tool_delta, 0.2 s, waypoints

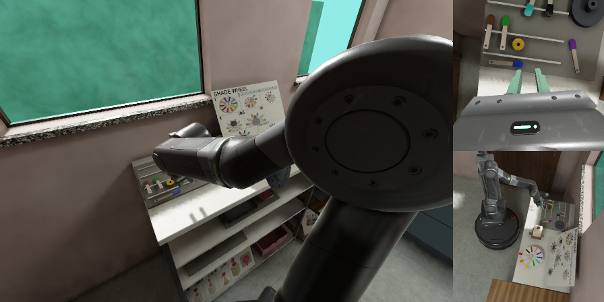R -142 429 460, -27 90 34, 71 -5 70, 27. Base. Head 42 34. Camera 496, 0 55 83, 100 0 0

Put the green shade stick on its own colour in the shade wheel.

R559474531500507511500 B500500500
